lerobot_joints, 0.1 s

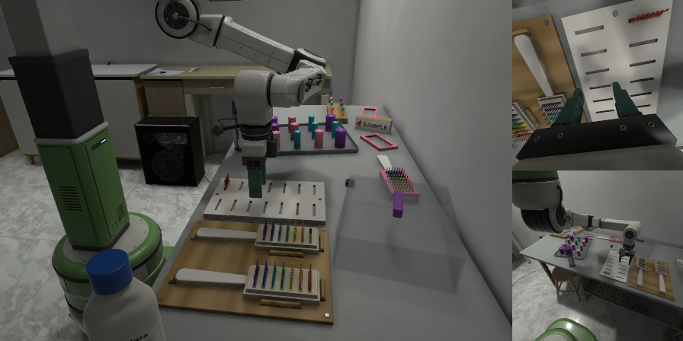R joints -11 66 94 113 -67 -95 -101, 575 -290 921, 0 -1 -100, 0 100 -1, 54. Torso joints 477. Base. Camera 690 -987 1314, -15 88 -45, 99 15 -3
{"j1.pos": -10.9, "j2.pos": 66.4, "j3.pos": 93.7, "j4.pos": 112.9, "j5.pos": -66.5, "j6.pos": -95.4, "j7.pos": -101.4, "grip.pos": 57, "t1.pos": 476.6, "forward.pos": 0.0, "left.pos": 0.0, "turn_left.pos": 0.0}

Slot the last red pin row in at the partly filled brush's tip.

{"j1.pos": -15.9, "j2.pos": 65.4, "j3.pos": 97.7, "j4.pos": 122.7, "j5.pos": -65.2, "j6.pos": -96.9, "j7.pos": -106.9, "grip.pos": 57, "t1.pos": 477.0, "forward.pos": 0.0, "left.pos": 0.1, "turn_left.pos": 0.0}
